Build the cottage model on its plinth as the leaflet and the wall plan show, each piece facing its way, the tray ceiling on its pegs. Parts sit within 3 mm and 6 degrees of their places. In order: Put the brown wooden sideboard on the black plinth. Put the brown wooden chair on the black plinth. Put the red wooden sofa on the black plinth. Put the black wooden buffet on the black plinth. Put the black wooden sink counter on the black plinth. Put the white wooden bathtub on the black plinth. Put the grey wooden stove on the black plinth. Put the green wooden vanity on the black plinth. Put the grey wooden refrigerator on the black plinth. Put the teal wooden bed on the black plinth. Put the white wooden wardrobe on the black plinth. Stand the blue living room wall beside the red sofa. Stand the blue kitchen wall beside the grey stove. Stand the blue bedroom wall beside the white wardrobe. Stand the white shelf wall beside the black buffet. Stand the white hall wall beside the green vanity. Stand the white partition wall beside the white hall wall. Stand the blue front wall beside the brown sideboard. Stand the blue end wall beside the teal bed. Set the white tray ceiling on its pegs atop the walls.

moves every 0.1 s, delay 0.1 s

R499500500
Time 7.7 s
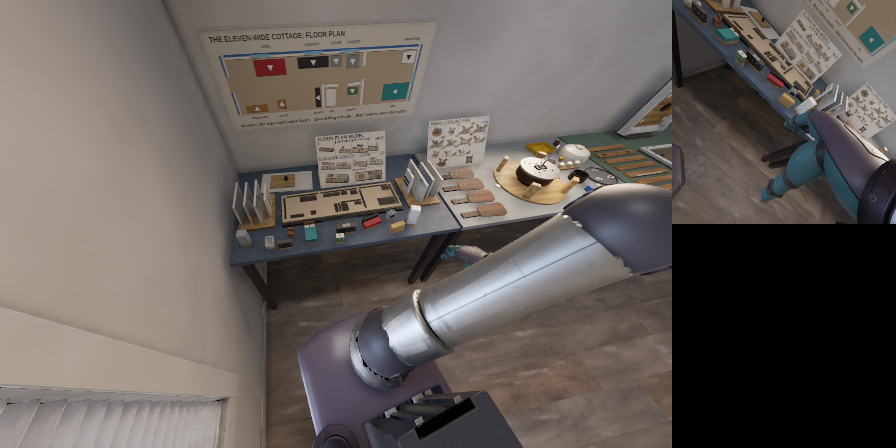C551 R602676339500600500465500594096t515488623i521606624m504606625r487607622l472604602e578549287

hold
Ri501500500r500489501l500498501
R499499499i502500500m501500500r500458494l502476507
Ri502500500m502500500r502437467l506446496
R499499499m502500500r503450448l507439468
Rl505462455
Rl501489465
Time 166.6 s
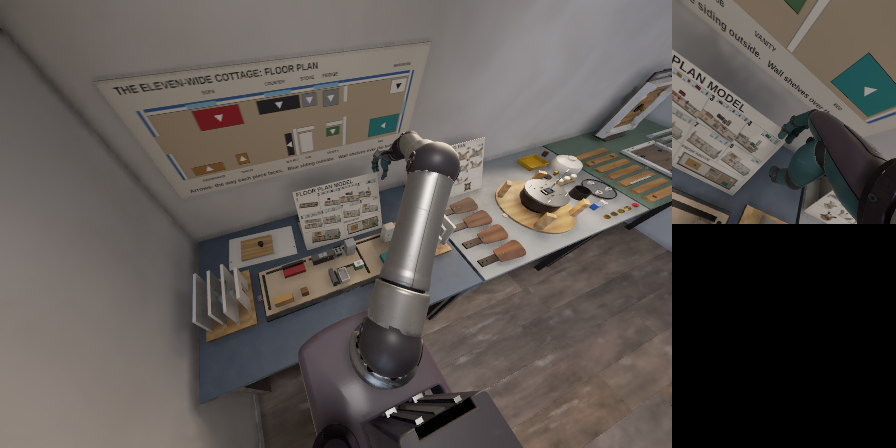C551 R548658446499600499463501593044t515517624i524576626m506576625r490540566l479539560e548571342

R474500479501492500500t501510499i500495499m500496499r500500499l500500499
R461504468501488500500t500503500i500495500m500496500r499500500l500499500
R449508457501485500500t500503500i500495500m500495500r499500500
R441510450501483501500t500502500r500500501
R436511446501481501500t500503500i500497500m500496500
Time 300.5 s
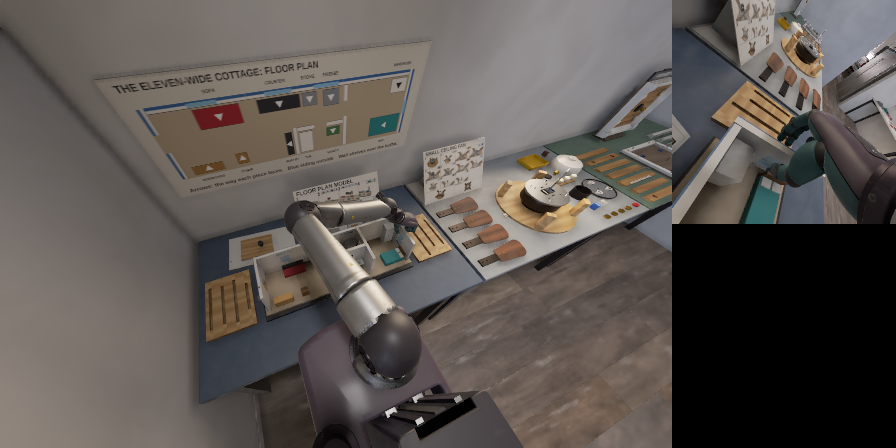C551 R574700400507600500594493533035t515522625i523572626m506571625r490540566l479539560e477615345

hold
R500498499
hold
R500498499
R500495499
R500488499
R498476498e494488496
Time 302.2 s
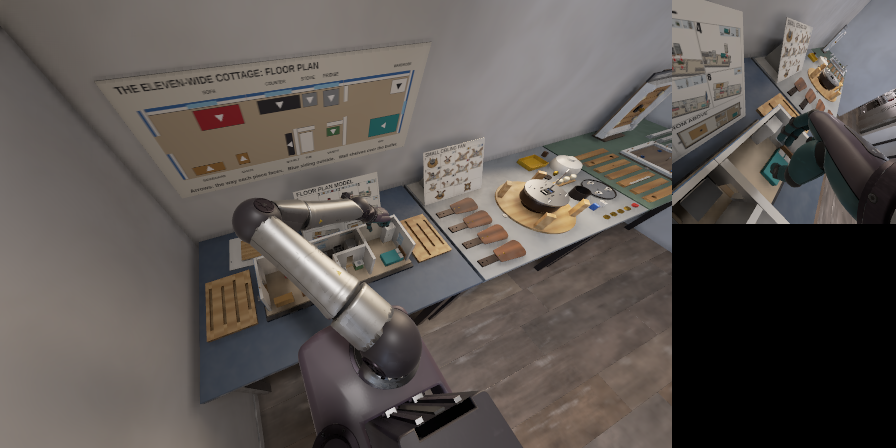C551 R534684392506600502576494564035t515522625i523572626m506571625r490540566l479539560e456589320

R415506490499478502500e478485454
R415505492499479502500
R415505494499479502500
R415505496500478501500
R415505498500478501500e486503464
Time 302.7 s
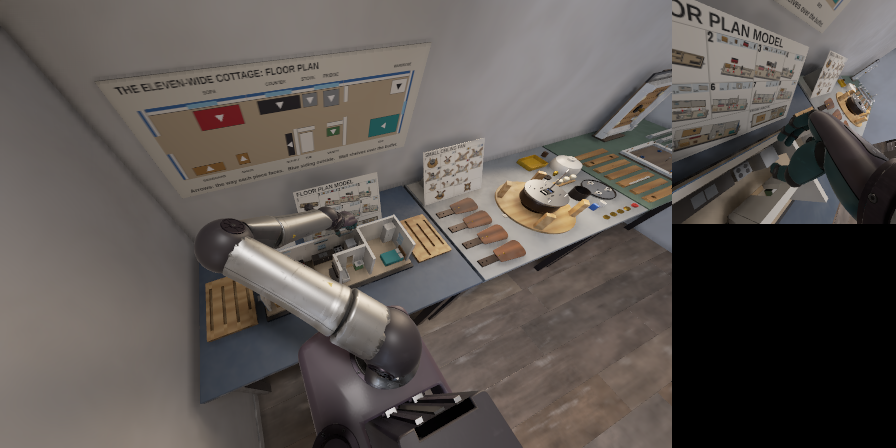C551 R504686390504600502557496582035t515522625i523572626m506571625r490540566l479539560e449586305

R415506500500478501500e486508467
R415505503499479501500e488512473
R415505505499479501500e490512478
R416505507499479501500e492514485
R416505509499478502500e493515490
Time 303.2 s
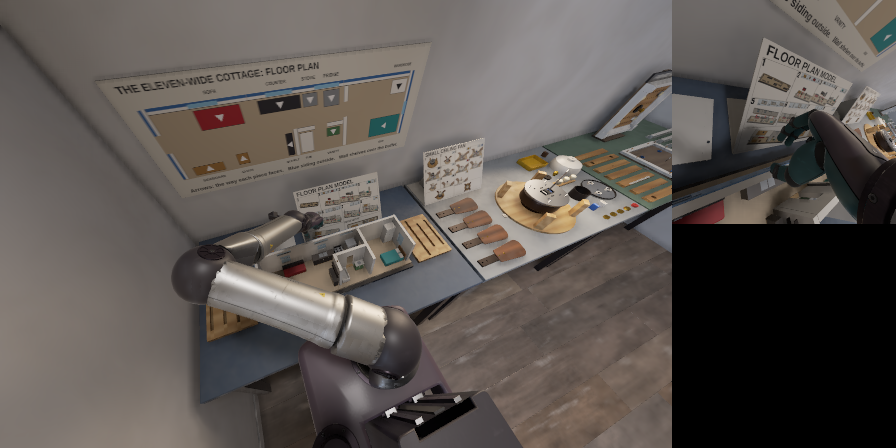C551 R470689391503600502531497595035t515522625i523572626m506571625r490540566l479539560e444588293

R416506510499478502500
R417508513499478501500
R417511514499479501500
R419517516499479501500
R422524517499479501500
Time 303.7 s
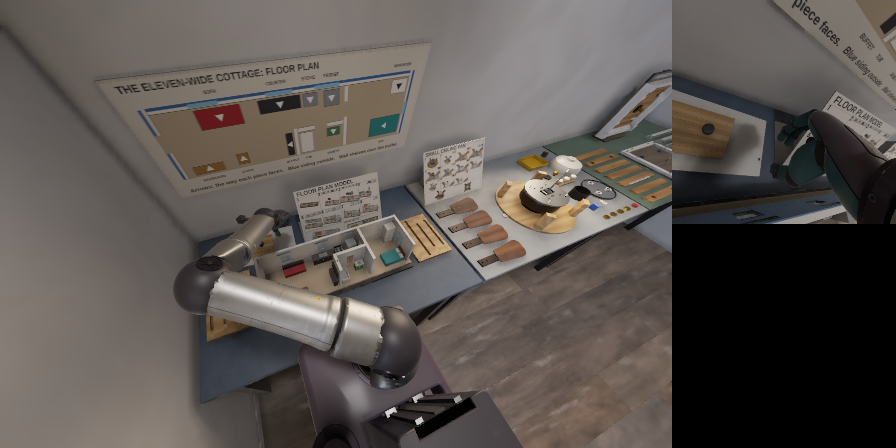C551 R433693397501600501499499600035t515522625i523572626m506571625r490540566l479539560e441598292

R428535517500480501500e501543527
R438546517500482501500e504552529
R451554514500485501500
R467556509500489502500
R481549505500493502500
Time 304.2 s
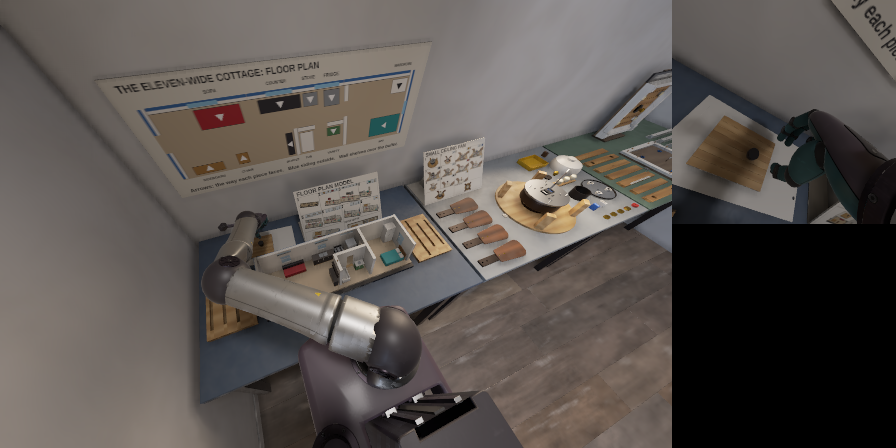C551 R409710403501600500475500597035t515522625i523572626m506571625r490540566l479539560e443616303

R492537502500496502500
R498524501500498501500
hold
hold
hold
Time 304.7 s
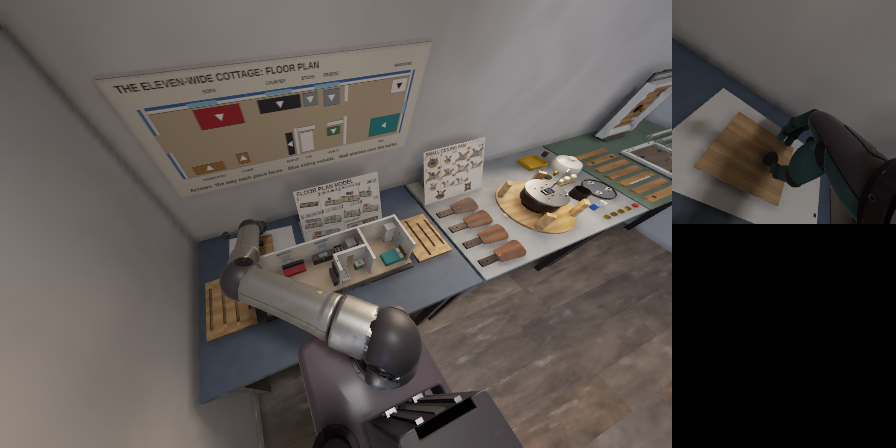C551 R406720404500600500472500596035t515522625i523572626m506571625r490540566l479539560e445623306

hold
hold
hold
R502498500
R502497500
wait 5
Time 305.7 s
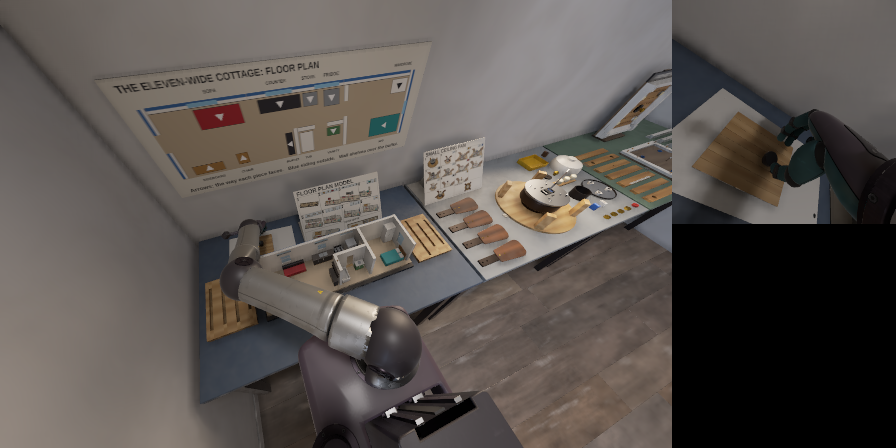C551 R407720404500600500472500596035t515522625i523572626m506571625r490540566l479539560e445623307

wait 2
R502505499
R503512498
R503519498
R503523498
R503521498
R502517499
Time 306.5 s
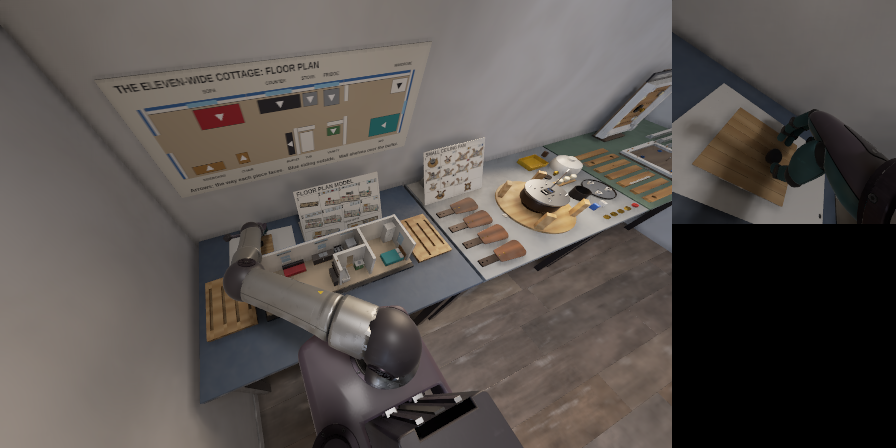C551 R407725404500600500472500596035t515522625i523572626m506571625r490540566l479539560e445627307

R502510499
R501505499
hold
hold
hold
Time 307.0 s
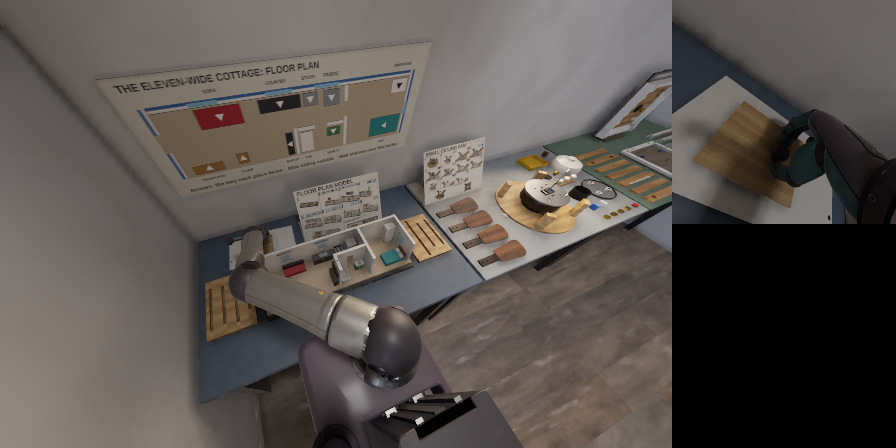C551 R407729404500600500472500596035t515522625i523572626m506571625r490540566l479539560e446631308

hold
Rt501510500i498494501m497493502
Ri499494501
Ri499493500m498493501
Rt501507499i500493500m500491499
Rt501508499i499493500m501490499
